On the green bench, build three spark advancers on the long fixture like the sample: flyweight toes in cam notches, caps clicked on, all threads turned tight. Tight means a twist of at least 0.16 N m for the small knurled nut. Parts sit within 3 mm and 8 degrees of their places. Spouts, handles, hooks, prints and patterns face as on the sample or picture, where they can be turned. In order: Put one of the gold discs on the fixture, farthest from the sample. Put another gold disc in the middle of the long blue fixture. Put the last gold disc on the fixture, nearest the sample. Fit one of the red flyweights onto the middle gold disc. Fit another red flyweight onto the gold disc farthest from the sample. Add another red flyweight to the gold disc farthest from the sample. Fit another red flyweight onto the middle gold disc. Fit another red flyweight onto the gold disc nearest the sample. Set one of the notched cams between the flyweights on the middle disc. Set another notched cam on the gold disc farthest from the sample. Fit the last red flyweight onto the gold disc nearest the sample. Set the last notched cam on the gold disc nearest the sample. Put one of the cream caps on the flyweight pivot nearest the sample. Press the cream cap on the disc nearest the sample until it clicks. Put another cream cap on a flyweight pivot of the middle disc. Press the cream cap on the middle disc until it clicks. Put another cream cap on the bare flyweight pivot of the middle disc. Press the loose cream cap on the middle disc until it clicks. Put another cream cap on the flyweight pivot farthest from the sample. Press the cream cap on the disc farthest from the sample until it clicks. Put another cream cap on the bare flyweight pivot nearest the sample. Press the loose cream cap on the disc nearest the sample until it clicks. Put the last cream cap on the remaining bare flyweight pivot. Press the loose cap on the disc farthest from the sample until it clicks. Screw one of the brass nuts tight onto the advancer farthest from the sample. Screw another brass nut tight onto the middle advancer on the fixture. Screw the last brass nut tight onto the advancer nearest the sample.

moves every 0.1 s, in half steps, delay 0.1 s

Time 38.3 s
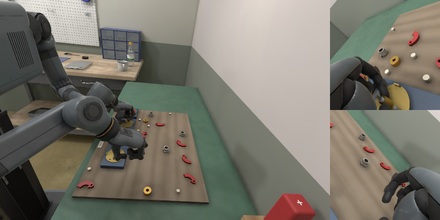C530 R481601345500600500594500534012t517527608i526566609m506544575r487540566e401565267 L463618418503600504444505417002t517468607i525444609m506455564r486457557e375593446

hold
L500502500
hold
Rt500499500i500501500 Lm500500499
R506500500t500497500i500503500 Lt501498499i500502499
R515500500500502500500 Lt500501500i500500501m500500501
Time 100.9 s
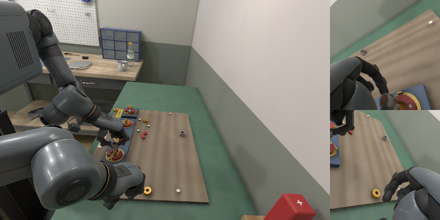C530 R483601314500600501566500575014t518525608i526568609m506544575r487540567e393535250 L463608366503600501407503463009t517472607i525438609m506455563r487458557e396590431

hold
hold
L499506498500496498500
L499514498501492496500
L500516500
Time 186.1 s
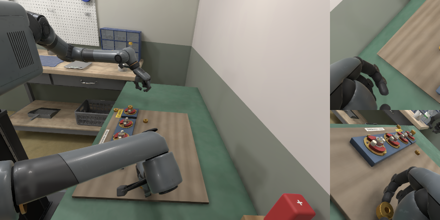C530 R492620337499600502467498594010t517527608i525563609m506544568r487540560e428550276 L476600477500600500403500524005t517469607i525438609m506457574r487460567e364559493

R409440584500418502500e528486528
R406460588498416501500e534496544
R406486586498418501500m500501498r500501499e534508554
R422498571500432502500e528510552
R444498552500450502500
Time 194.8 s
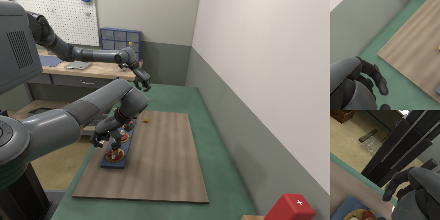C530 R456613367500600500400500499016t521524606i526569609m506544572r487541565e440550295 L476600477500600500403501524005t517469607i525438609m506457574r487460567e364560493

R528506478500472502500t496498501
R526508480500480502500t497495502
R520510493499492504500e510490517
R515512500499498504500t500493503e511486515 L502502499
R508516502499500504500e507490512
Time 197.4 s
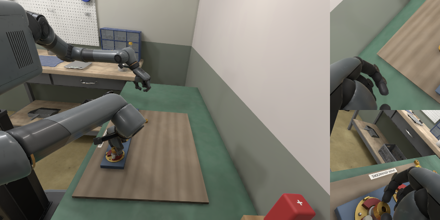C530 R464613364499600501457498590007t517532604i526566610m506544575r487541567e428545273 L476600476501600500403501524005t517469607i525438609m506457574r487460567e364559493

R497518497502592500500m500500498r500500498
R497516497502590500500m500500497
R496516499502588500500r500500498
R496516499502596500500
R496516499502606500500m500500499
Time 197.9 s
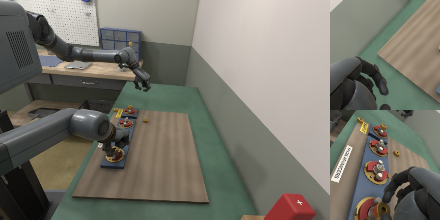C530 R464613364501600501542499591008t518530604i526565609m506544572r487541564e412551264 L476600477501600500403501524005t517469607i525438609m506457574r487460567e364559493

R496516499502610499500
R496516499500612498500
R498516500498594500500
R498516500498570500500e483556566
R500514500498542500500
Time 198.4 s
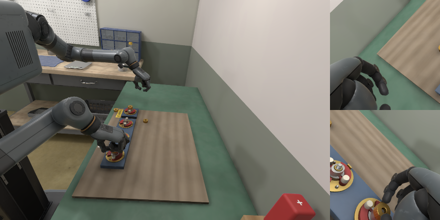C530 R463613363502600501598498518007t517530604i526565609m506544571r487541564e396578278 L475600477501600500403501524005t517469607i525438609m506457574r487460567e364559493

hold
hold
Rt501502502i500496498m500500499r500500499
hold
R502516500500510502500t501503502i500494498m500500499r500500499
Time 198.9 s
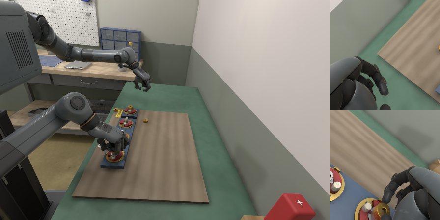C530 R463613363503600501600497500007t517531604i526565609m506544571r487541563e395581284 L476600477501600500403501524005t517469607i525438609m506457574r487460567e364560493

R502516500500522502500
R502516500498534500500t501505501i500493497m500500499r500500499
R500516500498546500500
R500516500498554501500t501506501i500492497m500500498r500501498
R500516500498556501500e500522564
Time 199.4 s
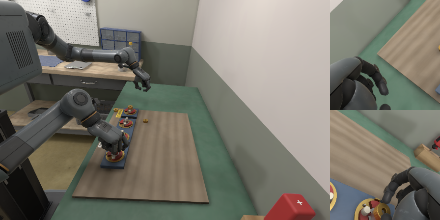C530 R463613363503600500596497471006t517531604i526564609m506544569r487541562e395586292 L476600477501600500403501524005t517469607i525438609m506457574r487460567e364560493

R500516500500556502500t501507501i499491496e501518562
R498516500500556502500
R500516500498554501500t501508500i499490495m500500499r500500499e482520580
R500514500498554501500e453522604
R498516500498546501500t502508499i499489494m500500499r500500499e443514605
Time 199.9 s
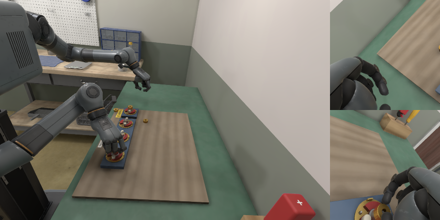C530 R463613363502600499568498427002t517535604i525563609m506544568r487542560e394591311 L476600477501600500403501524005t517469607i525438609m506457574r487460567e364560493

R498516501498534501500t502507499i499488494m500500499e455504581
R498516501498518501500e474500545
Rt501505500i499487494m500500499r500501499
R493512502t501504500i499487494m500500499
Rt501505500i499487494r500500499
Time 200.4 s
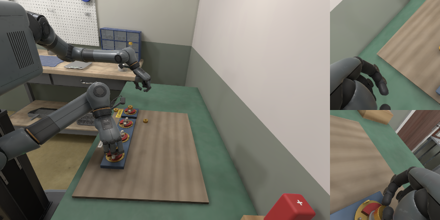C530 R463614363502600498551498414000t518542602i525560607m506544566r487542559e385593328 L476600476500600500403500524005t517469607i525438609m506457574r487460567e364559493

R493510504t501505500i499487494m500501499r500500499
R497506503500500500500t500500502i499491496m500500501r500499501
R500500502t499489504i500501499m500499505r500499504
R500498502t499480505i501510501m500499508r500498507
R500496502500498500500t499480506i501512502m500500507r500499507e494500507
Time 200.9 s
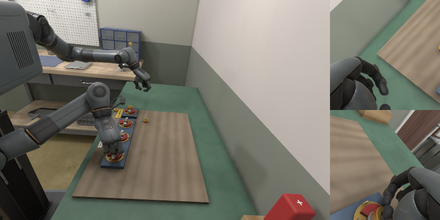C530 R463613362502600498551498414000t519540603i525559607m506543569r487541561e385593328 L476600476500600500403500524005t517469607i525438609m506457574r487460567e364560493

R497496503500480500500t499482505e495502480
R495500505500456500500t499486503m500500502
R496502499500428500500t499489501i500501500m500500501
R501502496500402500500t500499500e490496384
R503500497500390500500t500504499
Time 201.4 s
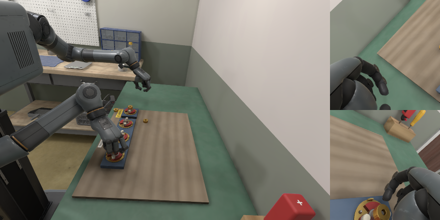C530 R463613363502600499582498442023t517517608i526570609m506544575r487540567e383594319 L476600477500600500403500524005t517469607i525438609m506457574r487460567e364559493

R502500499500386500500t500505500
R504500501500386500500e513456373 L500500500
R503498503502386500500t500502500
R503498503502386500500
R503498503502386500500
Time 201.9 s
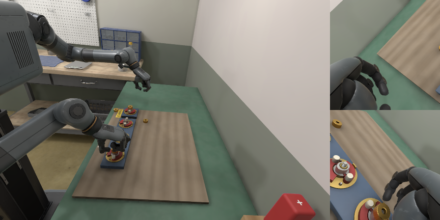C530 R463613364502600500590498544018t517523608i526570609m506544575r487540567e386585285 L476600477500600500403500524005t517469607i525438609m506457574r487460567e364559493

R504500501504388501500
R504502501504392501500
R504504501502392500500
R501506502501388502500e593448515
R501504504501388502500
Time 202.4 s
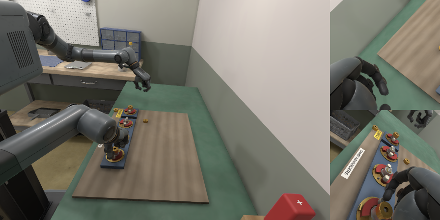C530 R463615364501600501506499600017t517523608i526570609m506544575r487540567e408562268 L476600477500600500403500524005t517469607i525438609m506457574r487460567e364559493

R499504506501388502500
R499502504501404502500
R499500504501426502500
R500500502500456502500
R500498500500482500500
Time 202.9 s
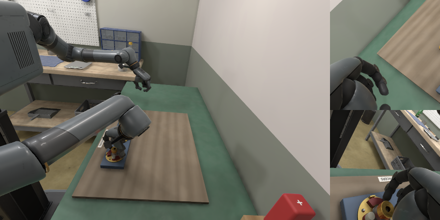C530 R463616365498600502428497570017t517523608i526570609m506544575r487540567e427557281 L476600477500600500403500524005t517469607i525438609m506457574r487460567e364559493

hold
hold
R500500502i500499500
R499502504t500504500i500495500
hold
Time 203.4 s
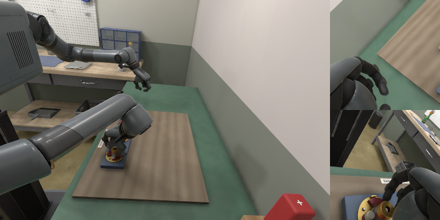C530 R463616365498600502426497567017t517523608i526569609m506544575r487540567e429557283 L476600477500600500403500524005t517469607i525438609m506457574r487460567e364559493

Rt500504500i500495500
Rt500499500i500495500
Rt500500499i500497499
R500500500500508500500t501507497i499492496m500500498r500500498
R502500500500516500500t502515494i499487492m500500497r500500497
R502500499500518500500t502516493i499486491m500500497
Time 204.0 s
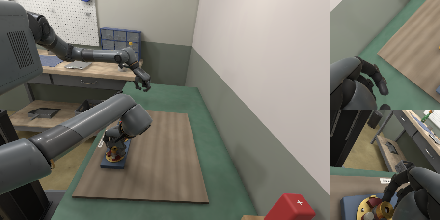C530 R463616365498600502427497569011t517526607i525563609m506544574r487540566e428558283 L476600477500600500403500524005t517469607i525438609m506457574r487460567e364560493

R500498498500516500500t502517493i499484491m500500497r500500497
R500496500500510500500m500500497r500500497
Rt504516494m500500497r500500497
Rm500500497r500500497
hold
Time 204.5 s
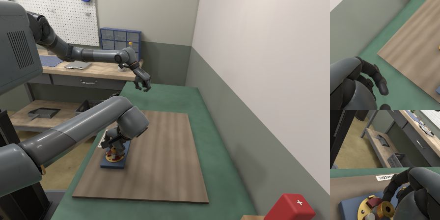C530 R463616365498600502436497577008t516529607i525563609m506544569r487540561e426558281 L476600477500600500403500524005t517469607i525438609m506457574r487460567e364560493

R502498500500502500500m500500497r500501497
R502498500500512500500
R502498500500522500500i499483490m500500497r500501498
R502498500500536500500
R502498500500548500500
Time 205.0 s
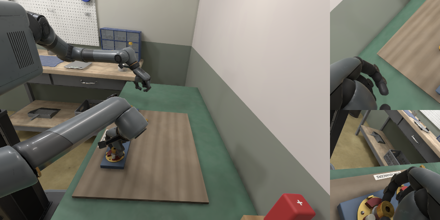C530 R463616365498600503442497582008t516529607i525563609m506544565r487542557e424558279 L476600477500600500403500524005t517469607i525438609m506457574r487460567e364559493

R502498499500552498500m500501499r500501499
R502498499500550500500
R500498498500550500500
R500498498500550500500
R500498498500540500500
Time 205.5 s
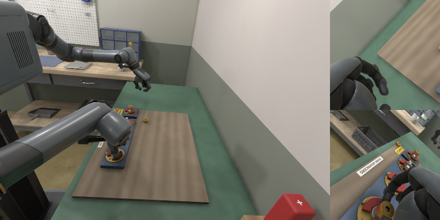C530 R463616365499600503486497599009t516529607i525563609m506545563r486543556e415560271 L476600477500600500403500524005t517469607i525438609m506457574r487460567e364560493

R500498498500528500500
R500498498500516500500
hold
hold
R500498500498512500500
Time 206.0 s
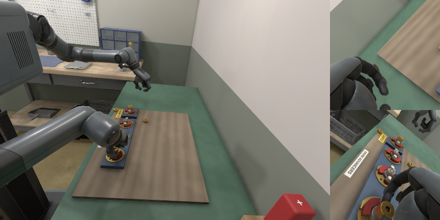C530 R463616365500600503509497600009t516529607i525563609m506545563r486543556e409561269 L476600477500600500403500524005t517469607i525438609m506457574r487460567e364560493

R502498500498528500500
R502498499500544500500
R500498498500556500500
R500498498500560500500
R500498498500560500500
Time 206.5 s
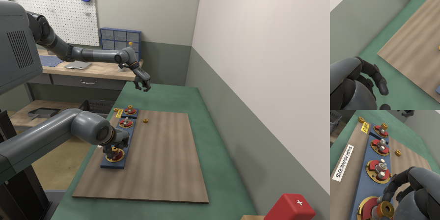C530 R464616364501600503539497592009t516529607i525563609m506545563r486543556e402566268 L476600477500600500403500524005t517469607i525438609m506457574r487460567e364560493

R499498498500560500500
R499498498498562500500
R499498498498562500500
R499498498500560498500
R499498498500560498500
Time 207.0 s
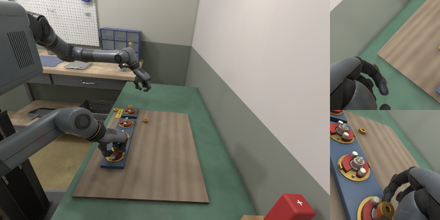C530 R463616364501600502583498555009t516529607i525563609m506545563r486543556e389579278 L476600477500600500403500524005t517469607i525438609m506457574r487460567e364560493

R499498498498560500500
R499498498498562500500
R499498498500562500500
R499498498500560500500
R498498500498558500500t506516494
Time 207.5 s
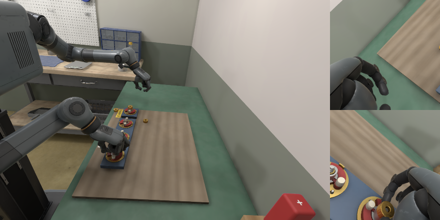C530 R463616364503600501600497500008t515529607i525563609m506545563r486543556e382590295 L476600477500600500403500524005t517469607i525438609m506457574r487460567e364559493

R498498500498548500500e503512552
R499498498500534500500
R499498498500518500500
hold
hold
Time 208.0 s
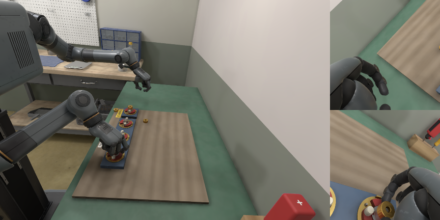C530 R463616364502600499593498462008t515529607i525562609m506545563r486543556e381593307 L476600477500600500403500524005t517469607i525438609m506457574r487460567e364559493

R499498498500508500500
R499498498500516500500
R499498498500524500500
R499498498500530500500
R499498498500528500500
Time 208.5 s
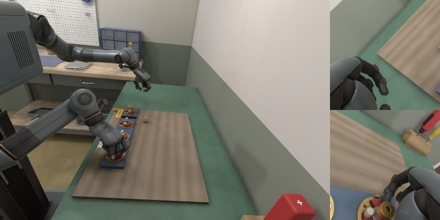C530 R463616364502600499588498452008t515529607i525562609m506545563r486543556e382593311 L476600477500600500403500524005t517469607i525438609m506457574r487460567e364559493

R499498498500520500500
R499498498500510500500t508516493
hold
hold
R498498500t504508497i499491495
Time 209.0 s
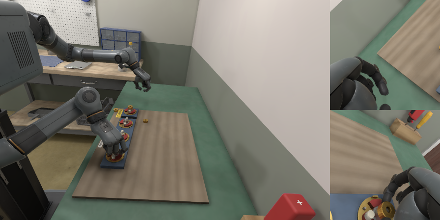C530 R463616364502600499580498440008t514529607i525562609m506545563r486543556e382594317 L476600477500600500403500524005t517469607i525438609m506457574r487460567e364559493

R500500500t499500500i500499500
Rt500499500i500501500
Rt501498500i500502500
R500492500t501498500i500502500
R501484502500498500500t501497500i500502500
R506474516500488500500t502491501i501509499m500499504r500499504
R510470533500474500500t503490501m500500506r500499505
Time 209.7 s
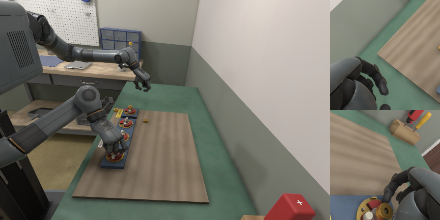C530 R463614364502600499580498440013t513526608i526565609m506545563r486543556e383594317 L476600477500600500403500524005t517469607i525438609m506457574r487460567e364559493

R522480561500454500500t503495500m500500506r500500506e540494496
R532494586500434500500t502500499i500502500m500500506r500499505e559490488
R536498602502422500500m500500505r500499505e590478471
R539500609502416500500m500500504e607464467
R539500609502414500500r500499502e596460487
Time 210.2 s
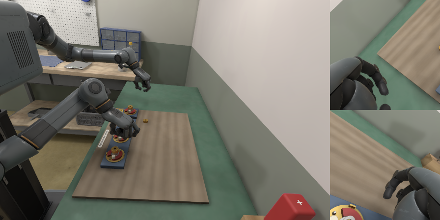C530 R470610383502600499599498484024t517519608i526574609m506544572r487541564e397591315 L476600477500600500403500524005t517469607i525438609m506457574r487460567e364560493

R538502611502416500500e578462509
R537510615502414500500e573460522
R535522614502414499500e584446525
R535532608504418499500e587434532
R536538596504428501500e572436549
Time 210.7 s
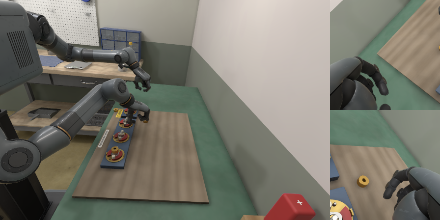C530 R480612413502600500579498561024t517519607i526574609m506544574r487540566e422579317 L476600477500600500403501524005t517469607i525438609m506457574r487460567e364560493

R528530571504446501500
R515518545504466501500
R505506520504484499500
R501500504
hold
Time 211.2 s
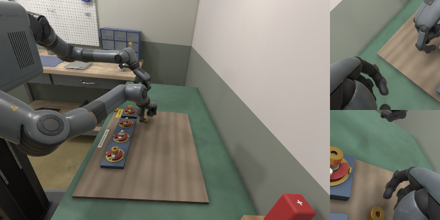C530 R486619430501600502546497589024t517519607i526574609m506544574r487540566e433567328 L476600477500600500403500524005t517469607i525438609m506457574r487460567e364560493

R500502498500500500500
hold
R500502500t501503500i500498500
R500510502t501505500i500495500
R500522500500500502500
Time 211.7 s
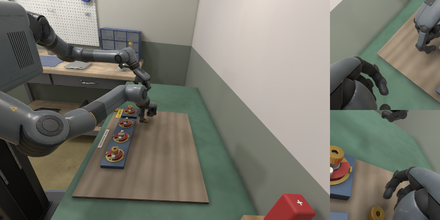C530 R486619430502600503546497589023t517519607i526573609m506544574r487540566e433567327 L476600477500600500403500524005t517469607i525438609m506457574r487460567e364560493

R500524500t500503500i500495500
R500522502i500495500
R500516500t500502500i500495500
R500508500t500502500i500495500
Rt500503500i500495500
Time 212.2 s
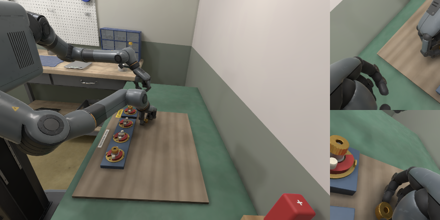C530 R486625430501600502546498589014t518525608i526565609m506544574r487540566e432568329 L476600477500600500403500524005t517469607i525438609m506457574r487460567e364560493

Rt500500499i500499500
Rt500502499i500498499m500499498r500500498
Rt501503499i500497498m500500497r500500497
Rt501505499i500495498m500500497r500500497
Rt500504499m500500497r500500497
R499500498m500500497r500500497
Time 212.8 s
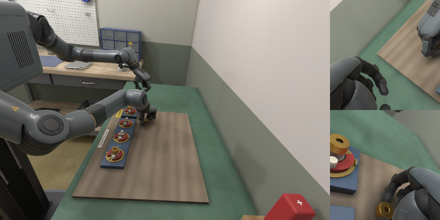C530 R486625430501600502546498589011t518526607i525563609m506544572r487540564e432568329 L476600477500600500403500524005t517469607i525438609m506457574r487460567e364560493

R497492495500494500500m500500497r500500497
R496482491500486500500m500500497r500500497
R487466476500468500500
R475454459500448500500m500500497r500501498
R469444443500430502500
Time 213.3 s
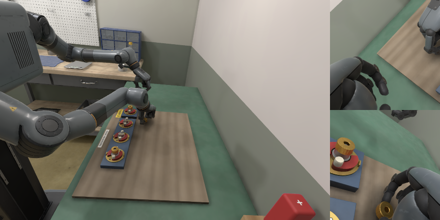C530 R485621428501600502534498594010t517527608i525564609m506544567r487540559e434566325 L476600477500600500403500524005t517469607i525438609m506457574r487460567e364560493

R462438437500418502500
R460456436500414502500m500501498r500501499
R460484436500414502500
R460498436499414504500
R461500434497414503500t501503499r500501499
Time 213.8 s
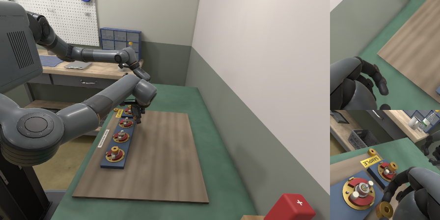C530 R474610411500600502462498593011t517527608i525564609m506545564r487542557e441557313 L476600477500600500403500524005t517469607i525438609m506457574r487460567e364560493

R461498434498414501500
R460498436500418502500
R466498446500432502500
R475500461498450501500
R487504478498470501500
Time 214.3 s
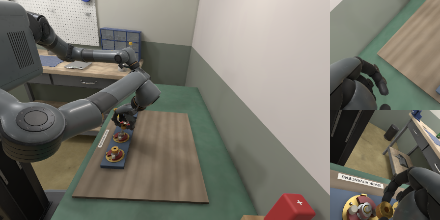C530 R464610394498600501409498542011t517527608i525564609m506545564r486543557e443554313 L476600477500600500403500524005t517469607i525438609m506457574r487460567e364560493

R494506490498488501500
hold
hold
hold
R500502502
R499506504
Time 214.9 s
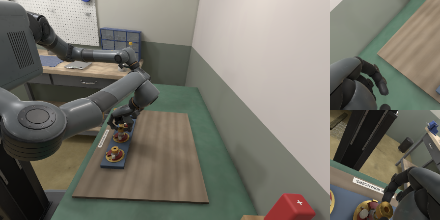C530 R462611391498600499405498530011t517527608i525564609m506545564r486543557e443553313 L476600477500600500403500524005t517469607i525438609m506457574r487460567e364560493

R499508504
R498508500500500498500
R498508500
R500508498
R500508500
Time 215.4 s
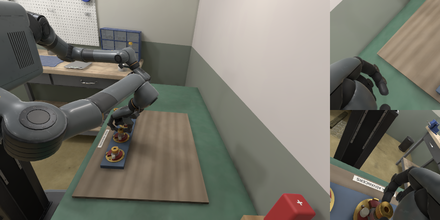C530 R462613392499600500405499530011t517527608i525564609m506545564r486543557e443554314 L476600477500600500403500524005t517469607i525438609m506457574r487460567e364560493

R500508500
hold
hold
R500500500502524500500t501504498i500494497
R502500499501552502500t501506498i499493497
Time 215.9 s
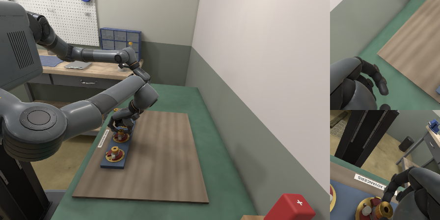C530 R462614392499600500405499530011t517527608i525563609m506545564r486543557e442554314 L476600477500600500403500524005t517469607i525438609m506457574r487460567e364560493

R503500497502582500500e474518423
R503500495500604500500t501505498
R503500495500612500500t501504499i500494498
R503500495500614500500t501505498
R501502494502614499500t502505498i500493497e430540433
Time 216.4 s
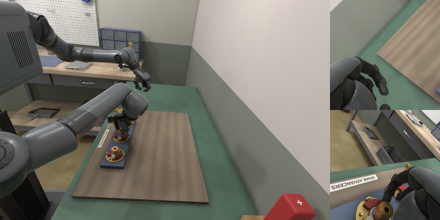C530 R463614391498600501454498589011t517527608i525564609m506545564r486543557e433560294 L476600477500600500403500524005t517469607i525438609m506457574r487460567e364559493

R500502494502608499500t502506498
R499500496500588498500
R500500498500566498500
R500500498500538498500i499492496
hold
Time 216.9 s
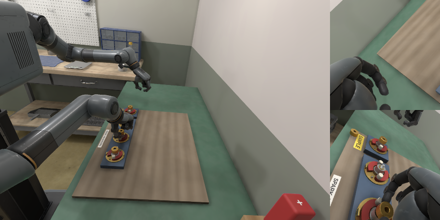C530 R463614390500600503540497592011t517527608i525564609m506545564r486543557e416572285 L476600477500600500403500524005t517469607i525438609m506457574r487460567e364560493

hold
Rt501504498i499494497
R500500500500500500500t501502499i500497499
R500498500t500499500i500501500
R500496500
R500492500t500498500i500502500
